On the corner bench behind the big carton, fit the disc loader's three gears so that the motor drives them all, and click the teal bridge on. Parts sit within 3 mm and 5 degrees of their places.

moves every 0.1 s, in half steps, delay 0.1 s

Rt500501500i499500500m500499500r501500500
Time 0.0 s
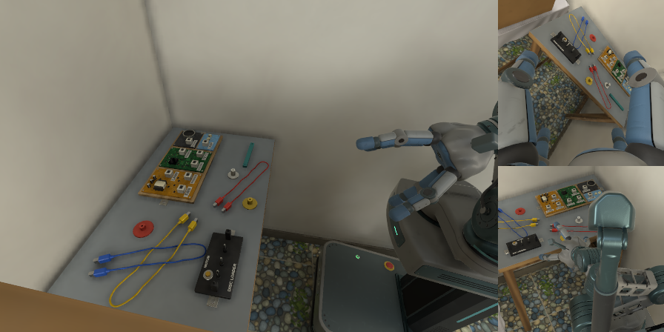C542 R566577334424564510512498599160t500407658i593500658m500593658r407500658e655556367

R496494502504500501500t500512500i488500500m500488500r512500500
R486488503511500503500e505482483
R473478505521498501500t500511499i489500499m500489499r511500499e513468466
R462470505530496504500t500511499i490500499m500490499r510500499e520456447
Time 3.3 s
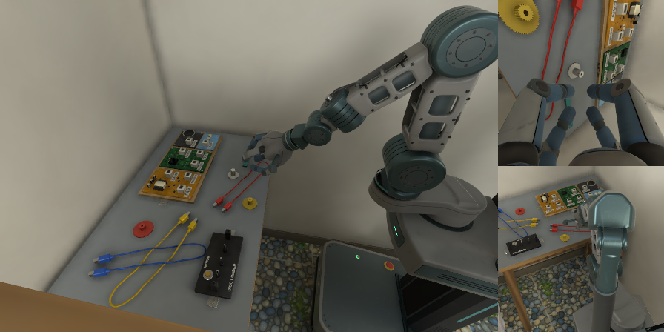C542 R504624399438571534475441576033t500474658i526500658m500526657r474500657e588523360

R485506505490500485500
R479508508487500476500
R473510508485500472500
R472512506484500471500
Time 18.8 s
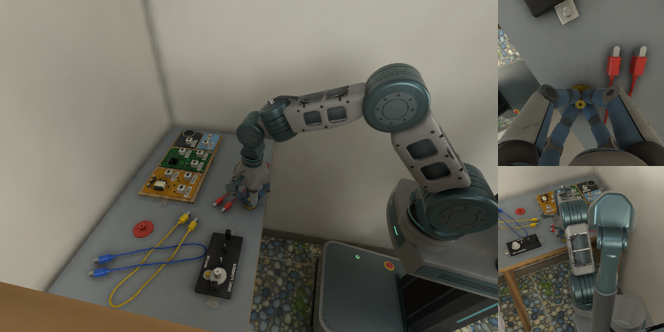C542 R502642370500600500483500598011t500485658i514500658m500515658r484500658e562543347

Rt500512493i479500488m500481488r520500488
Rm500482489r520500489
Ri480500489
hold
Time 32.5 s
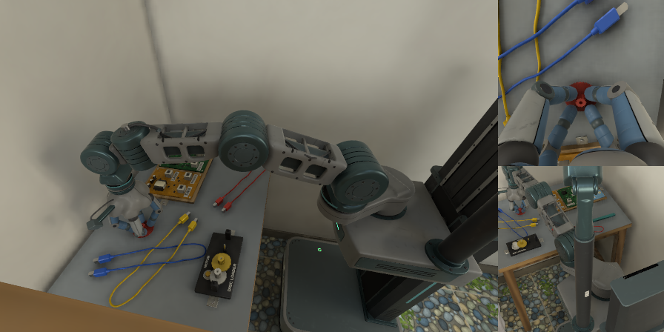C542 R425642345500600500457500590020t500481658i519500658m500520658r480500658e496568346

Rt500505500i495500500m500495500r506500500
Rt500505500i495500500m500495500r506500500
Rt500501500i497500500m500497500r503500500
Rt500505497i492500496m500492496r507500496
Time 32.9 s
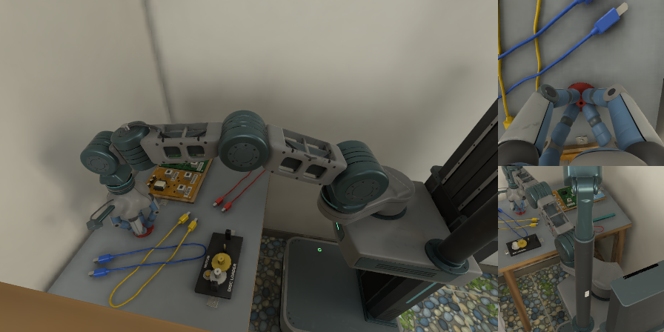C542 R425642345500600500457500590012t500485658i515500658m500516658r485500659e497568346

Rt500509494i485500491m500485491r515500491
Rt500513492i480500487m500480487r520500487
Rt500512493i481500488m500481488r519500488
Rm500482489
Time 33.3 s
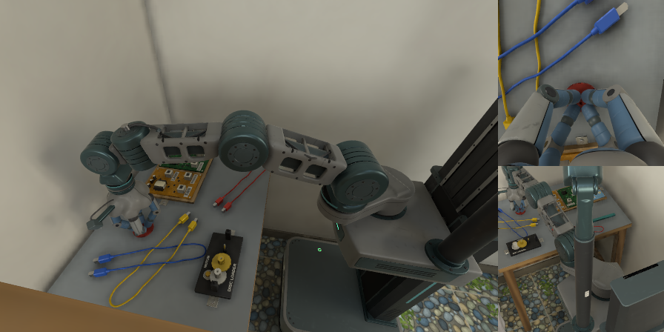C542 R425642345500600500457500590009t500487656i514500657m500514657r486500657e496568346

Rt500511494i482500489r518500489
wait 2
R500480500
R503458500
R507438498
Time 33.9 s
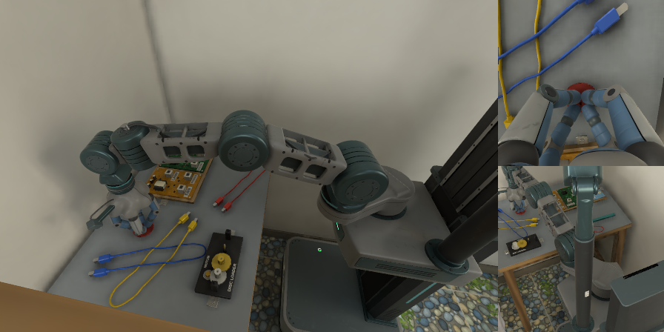C542 R425639345500600500457500590009t500487656i514500657m500514657r486500657e497566346

R518432495500498500500
R545436488500496500500e545440476
R572444480500494500500
R591458471500492500500
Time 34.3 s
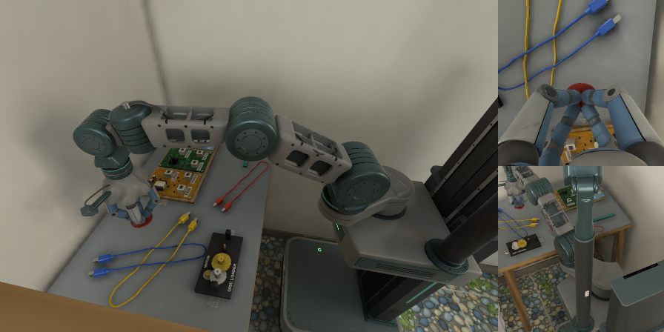C542 R429628344500600500455500589009t500487656i514500657m500514657r486500657e502558344

R600474471501492499500
R605488471501492499500
R607494469501492499500
R607498469501492499500
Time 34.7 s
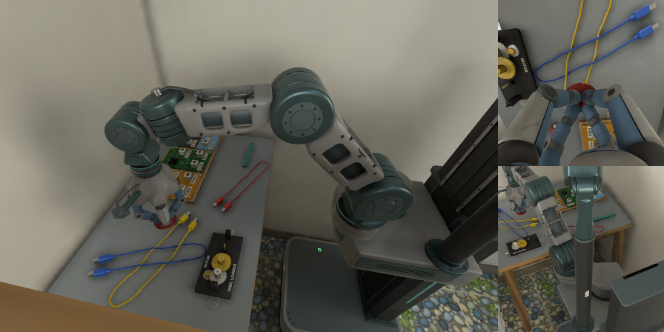C542 R453621337499600500450500586009t500487656i514500657m500514657r486500657e526538334

R605502471500492497500
R604504469500492497500
R598506472500492497500
R580512477501492499500
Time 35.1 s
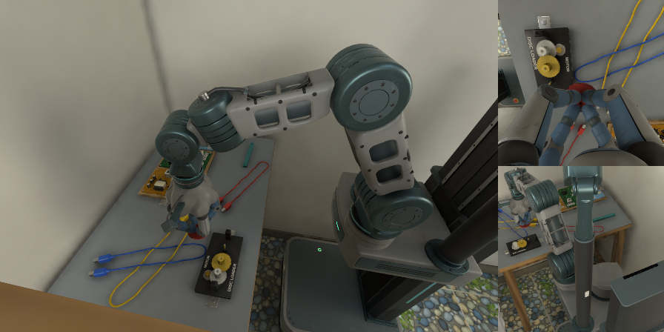C542 R475622330499600500444500583009t500487656i514500657m500514657r486500657e545529329

R558520483
R531528491e517502488
R513530498e498508493
R503520500
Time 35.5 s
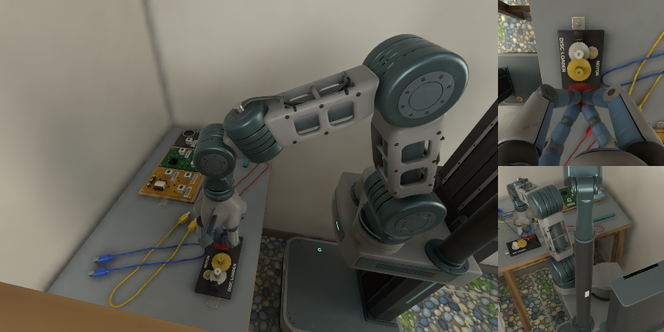C542 R486627327500600500442500582009t500487656i514500657m500514657r486500657e550529326

hold
R500500500
R500500500500498500500
R500500500
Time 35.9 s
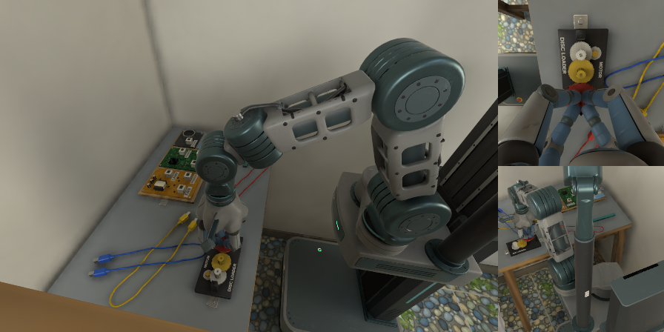C542 R486628327500600500442500582009t500487656i514500657m500514657r486500657e549529326

hold
R500500500
R500506500
R500514500
R500516500
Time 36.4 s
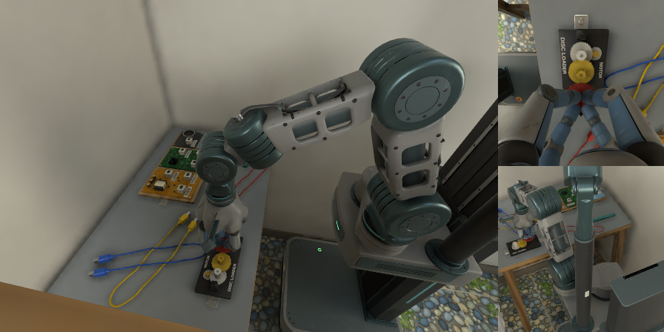C542 R486629327500600500441500581009t500487656i514500657m500514657r486500657e549529326

R500514500
hold
hold
hold
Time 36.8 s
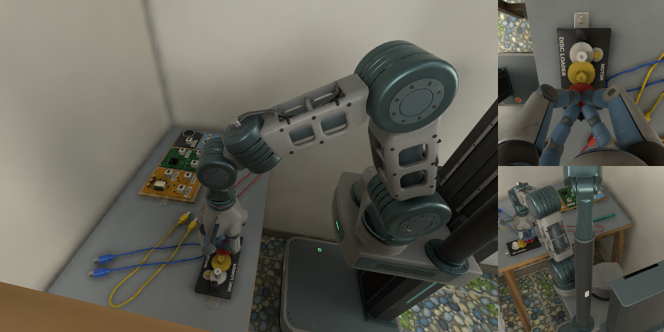C542 R486632327500600500442500581009t500487656i514500657m500514657r486500657e548530326

R500508500
R500518500
R500522500
R500518500t500508496i486500492m500486492r514500492
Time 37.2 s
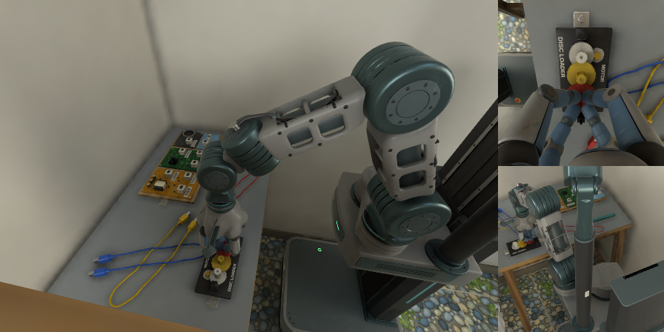C542 R486635327500600500442500581009t500487656i514500657m500514657r486500657e547530326

R500510500t500503499i495500498m500495498r505500498
Rt500499500i501500500m500501500r499500500
Rt500497500i503500500m500503500r497500500
Rt500495500i505500500m500505500r495500500
Rt500489500i511500500m500511500r489500500
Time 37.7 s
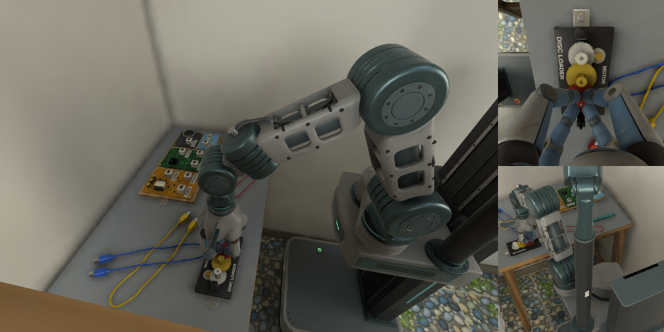C542 R486636327500600500442500581014t500484657i516500657m500517657r483500657e546531326

Rm500509500r491500500
Ri506500500
Rm500502500
hold
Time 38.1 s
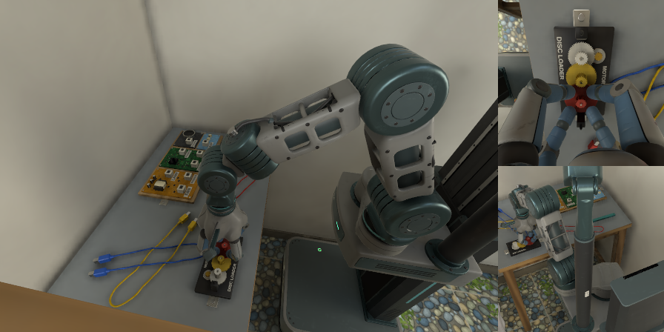C542 R486636327500600500442500581033t500474657i526500657m500526657r474500657e546531326

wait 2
R500480500
R502460504t500496500i504500500m500504500r496500500
R506440520503504503500
R512436539507506507500
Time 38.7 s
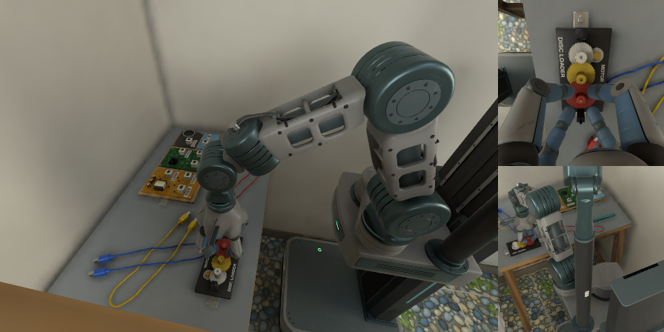C542 R486632327500600500441500581035t500473657i526500657m500527657r473500657e548530327

R521452565512510514500
R529476588517514519500
R532488600520516522500
R533490601522516521500
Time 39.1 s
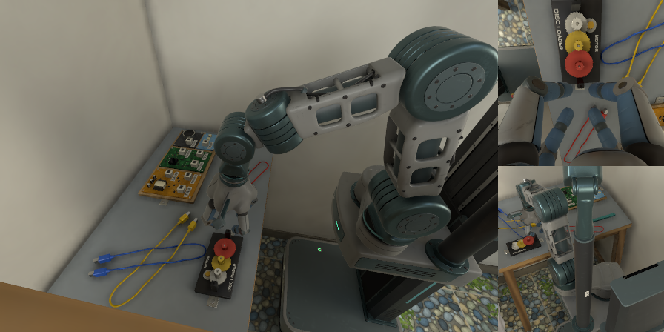C542 R490622343488599510450485585041t500470657i530500657m500530657r470500657e563524328

R533492601520516519500
R532494603520514519500
R532500603520514519500
R533504601519514518500
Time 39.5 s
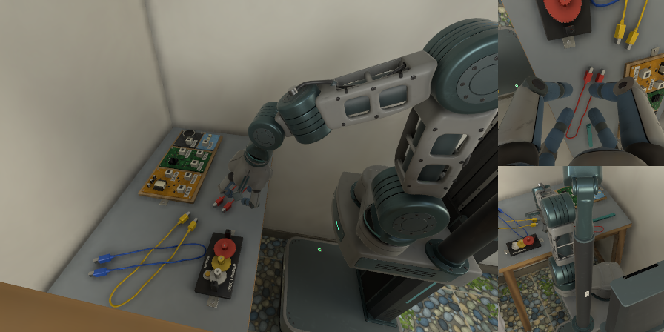C542 R497620365476594526463466587041t500470657i530500657m500530657r470500657e572522328

R532506600516514518500
R531510601516512518500
R531512601517512517500
R532514600516512515500e488506521
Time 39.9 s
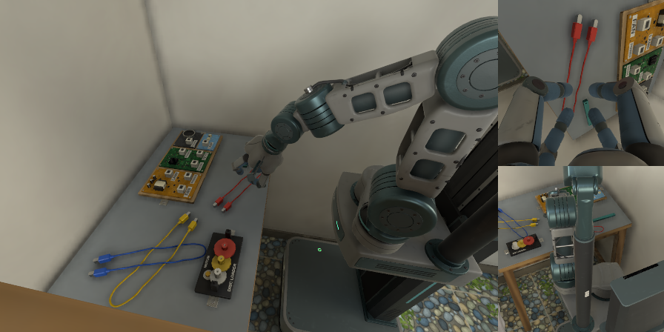C542 R503622387467586539476452585041t500470657i530500657m500530657r470500657e572522330

R532518600516512515500e485510533
R533520598516510515500e483512544
R528520598513510515500e480512550
R526520591512510514500
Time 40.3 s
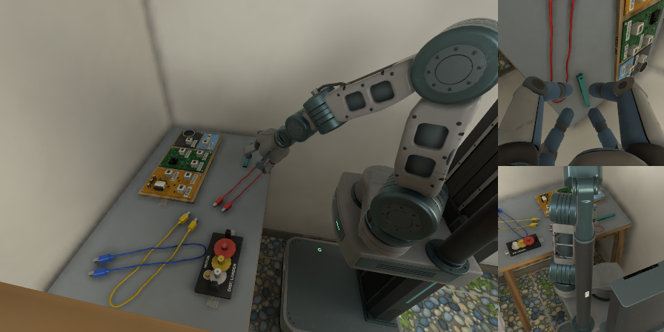C542 R510625409462577551489441580041t500470657i530500657m500530657r470500657e568524339

R523516572510508510500
R514512549507504507500
R508506527504502504500
hold
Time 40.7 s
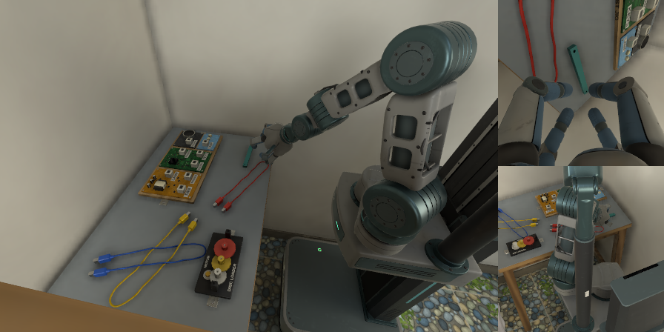C542 R514628423459571557497436577041t500470657i530500657m500530657r470500657e566526346

hold
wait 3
R499500499
hold
R499500499
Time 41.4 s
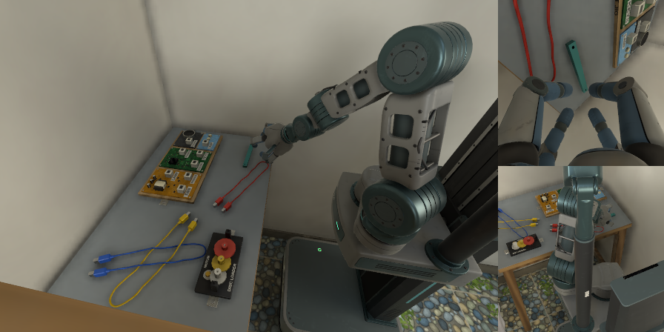C542 R514628423459571558497436577041t500470657i530500657m500530657r470500657e565526346

hold
hold
R496502504496498496500
R493504507490494490500
R486506512484490485500
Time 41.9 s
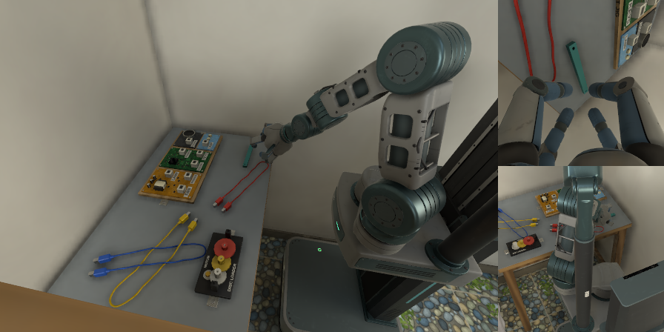C542 R513628423460573556495437578041t500470657i530500657m500530657r470500657e565526347

R482508513481486479500
R482510516478486476500
R481510517478484476500
R481510517477484478500
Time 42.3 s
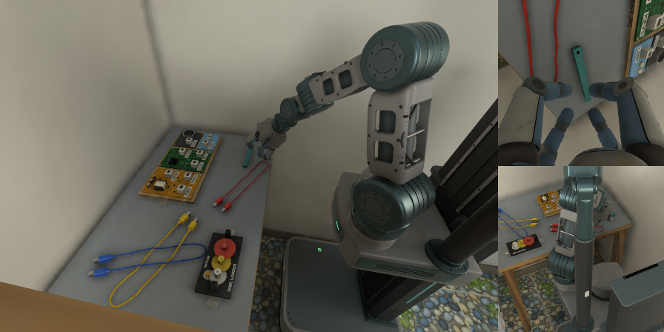C542 R510631426469587539476453585041t500470657i530500657m500530657r470500657e559528354

R479510516475484476500
R479512516477484475500
R479512516477484475500
R479512516477484475500
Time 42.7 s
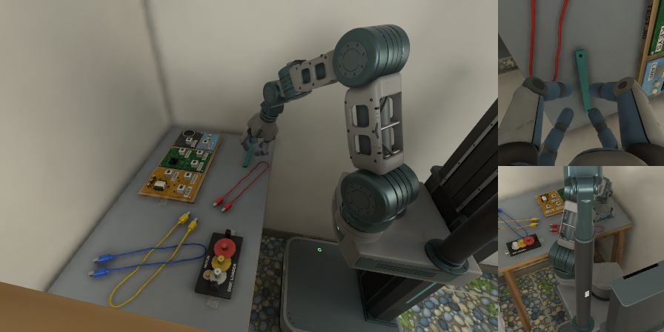C542 R505633429482596520459474588041t500470657i530500657m500530657r470500657e549532364

R482512516477484478500
R482512513478486479500
R483512512483488481500
R487522510488492486500
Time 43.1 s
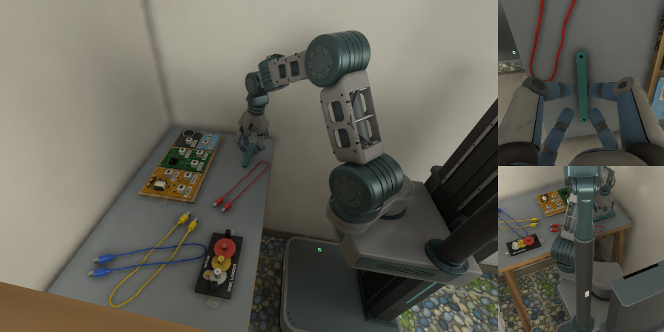C542 R502636431496600504448495585041t500470657i530500657m500530657r470500657e540537376

R493532507493494493500
R499536501
R500532500499500499500
R500520500
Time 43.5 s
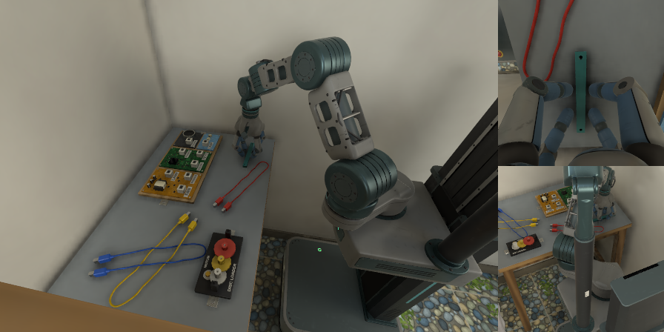C542 R501643432500600500445500584041t500470657i530500657m500530657r470500657e536541381

hold
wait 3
Rt500504500i496500500m500496500r504500500
hold
Ri496500500m500496500r504500500
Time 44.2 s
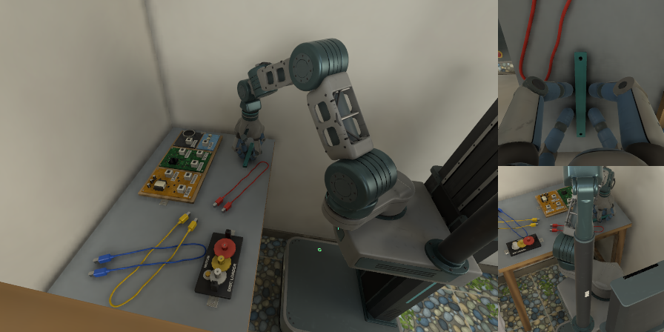C542 R501644432500600500446500584038t500472657i528500657m500528657r471500657e536541381

Rt500504500i495500500m500496500r504500500
Rm500496500r504500500
Rt500504500i495500500m500496500r504500500
Rt500504500i495500500m500496500r504500500
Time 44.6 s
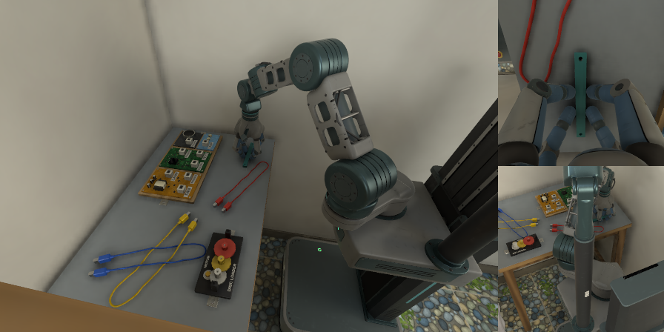C542 R501644432500600500446500584029t500476657i524500657m500524657r476500657e536541381

Rt500502500i495500500m500501500r499500500
Ri496500498m500497498r503500498
Rt500504498i491500496m500491496r509500496
Rt500507496i486500493m500486494r514500494
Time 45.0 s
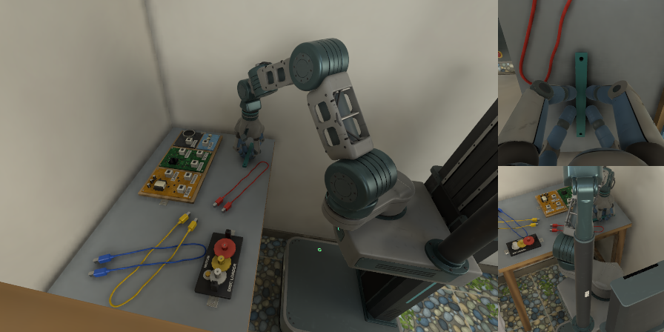C542 R501644432500600500445500584026t500478657i523500658m500523657r477500657e536541381

Rt500508496
Rt500507497
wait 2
R499480499
R499460499
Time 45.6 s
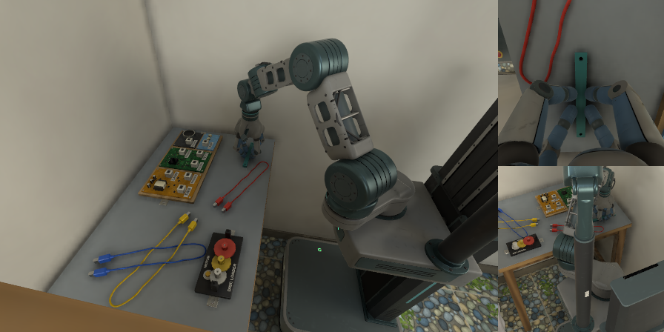C542 R501643432500600500446500584023t500479656i521500657m500521656r479500657e536541380

R498440493
R498430482
R493434455
R489446428500498500500
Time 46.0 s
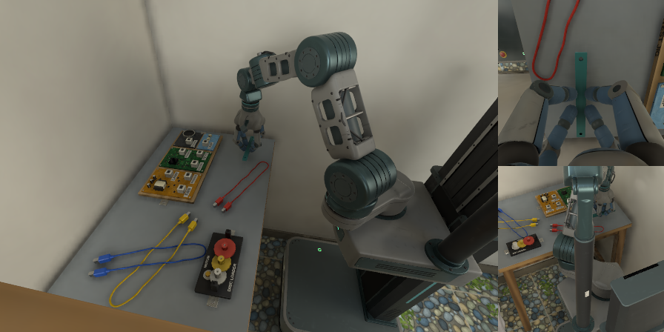C542 R501630429500600500446500584023t500479656i521500657m500521656r479500657e539535373

R487462407
R485474397
R484486396
R484492396
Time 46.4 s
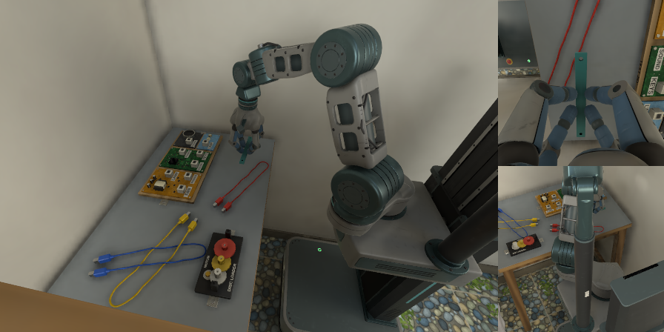C542 R498623409500600501445500583023t500479656i521500657m500521656r479500657e544530359

R485496394499498499500
R485498391
R482500391
R484502393499498501500
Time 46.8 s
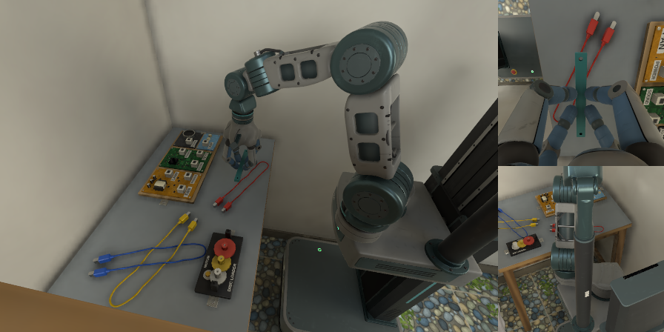C542 R494622386500600500444500583023t500479656i521500657m500521656r479500656e548527347

R484502393e517504453
R484502393
R484502393500498500500
R484504396
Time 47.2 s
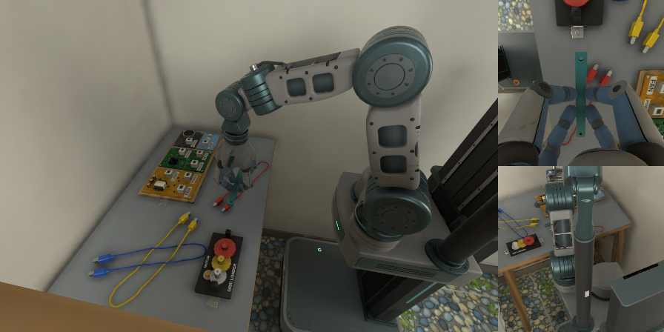C542 R491623363500600500444500583023t500479656i521500657m500521656r479500656e552528337

R485502394
R485502391
R484502393497498500500
R484502396
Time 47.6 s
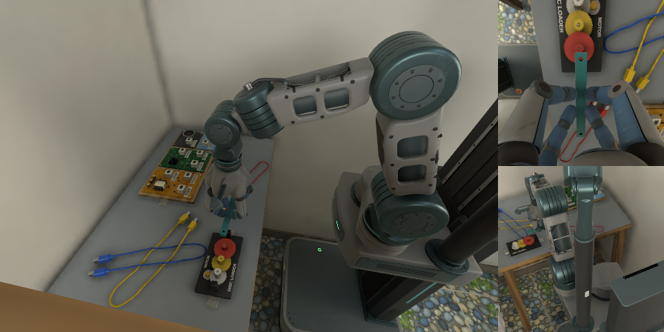C542 R487623340500600501443500582023t500479656i521500657m500521656r479500656e552528329

R485504406500498500500
R487508421
R493516449
R497522475
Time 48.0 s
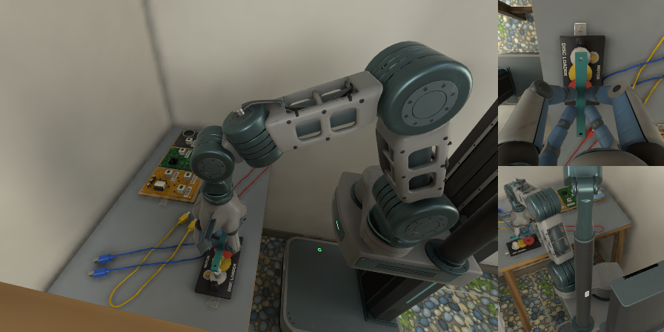C542 R485624323500600501442500581023t500479656i521500657m500521656r479500656e550530324

R498516493
hold
R501500501
hold
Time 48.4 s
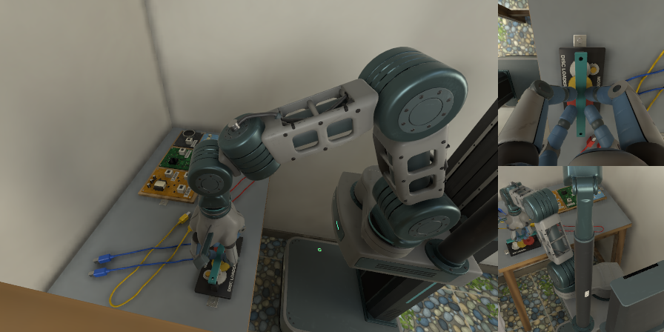C542 R484628320500600500442500581023t500479656i521500657m500521656r479500656e549531323

hold
hold
hold
R501500501
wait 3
R500506500
R500512500
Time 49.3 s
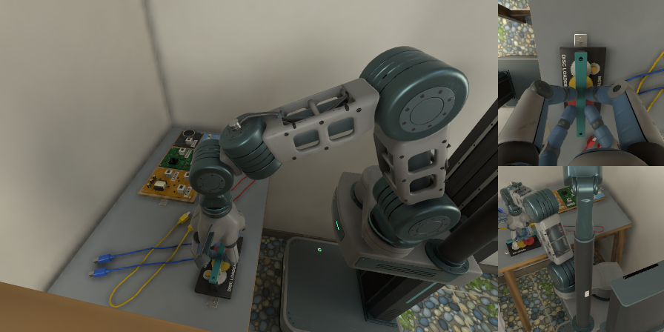C542 R484628320500600500442500581023t500479656i521500657m500521656r479500656e549531323

R500516500
R500514500m499490496r511499495
R500512500
R500512500
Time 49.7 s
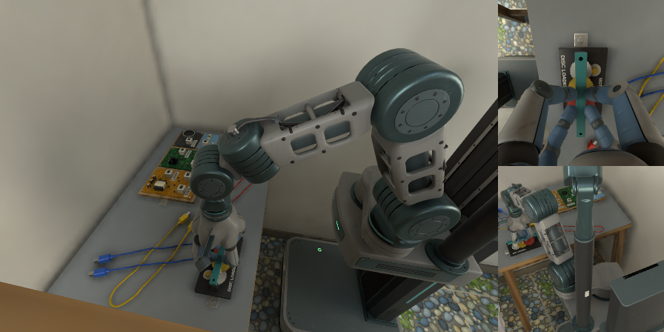C542 R484631320500600500442500581023t500479656i521500657m500521656r479500656e548531323

hold
hold
R500512500t500509496i483499492m499485493r515499493
R500518500t500518490i471499482m499473484r528499484
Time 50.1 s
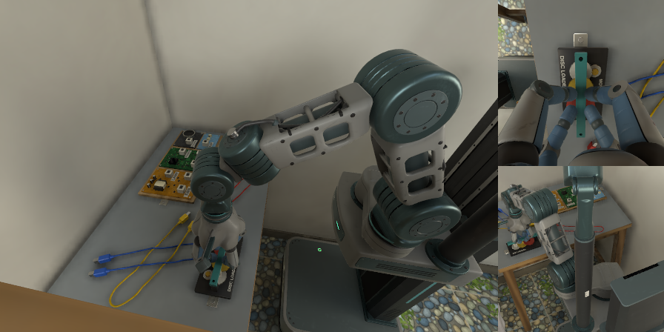C542 R484632320500600500442500581023t500479656i521500657m500521656r479500656e547532323

R500522500t500525484i462499472m499463474r538499474
R501526501i462500472m500462473r538500473
R501530501e491514497
R501534501
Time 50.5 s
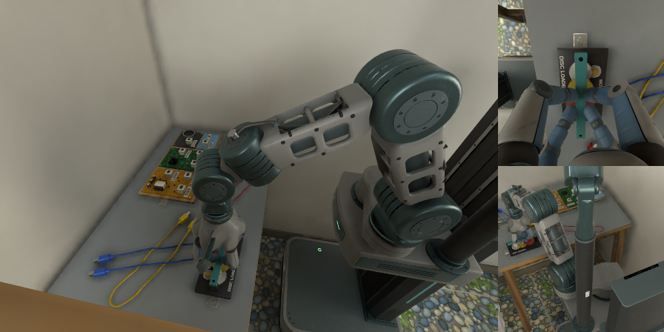C542 R484632320499600500442499581020t500480655i519500656m500519655r480500655e547532323

R499534501t500524486i463500473
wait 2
R500526503
R500520503
R500514503
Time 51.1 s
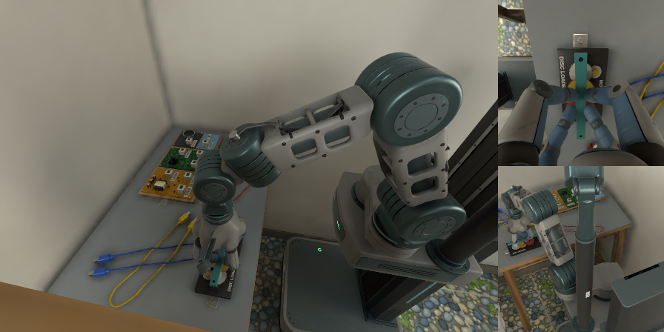C542 R484633320499600500442499581020t500480655i519500656m500519655r480500655e547532323

R500506503
R500500503
R500496503
R500494503
